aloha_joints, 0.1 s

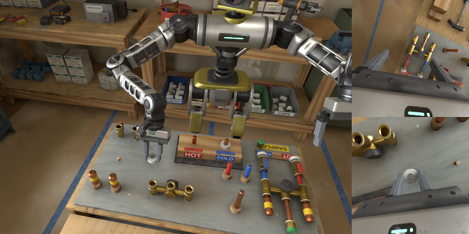R joints 55 52 -62 103 -126 80 51, 506 -266 65, 35 -3 -94, -10 -99 0, 36. L joints 73 41 -43 92 -121 109 39, 546 272 265, 36 4 -93, 10 -99 0, 110. Torso joints 432. Base. Camera 1016 -125 739, -73 -8 -67, -12 99 0
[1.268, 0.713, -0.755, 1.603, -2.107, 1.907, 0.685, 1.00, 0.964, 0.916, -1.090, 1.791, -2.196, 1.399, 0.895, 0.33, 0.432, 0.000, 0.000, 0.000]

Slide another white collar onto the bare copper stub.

[1.267, 0.713, -0.755, 1.603, -2.107, 1.906, 0.685, 1.00, 1.016, 0.897, -1.085, 1.902, -2.162, 1.510, 0.956, 0.00, 0.432, 0.000, 0.000, 0.000]
